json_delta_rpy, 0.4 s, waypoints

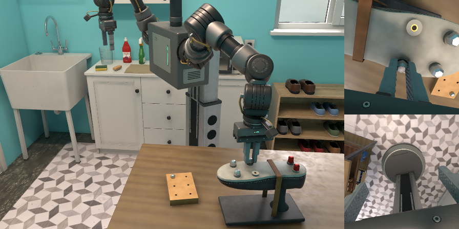R 382 -64 398, 0 0 -100, 0 -100 0, 110. L 186 787 185, 0 0 -100, 94 -33 0, 15. Camera 765 1437 726, -39 -82 -42, -90 44 -1

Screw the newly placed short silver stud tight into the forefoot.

{"right": {"position": {"x": -0.1, "y": 0.0, "z": 0.0}, "rotation": {"roll": 0.0, "pitch": 0.0, "yaw": -0.1}}, "left": {"position": {"x": 0.3, "y": 0.4, "z": -1.0}, "grip": 0.27}}
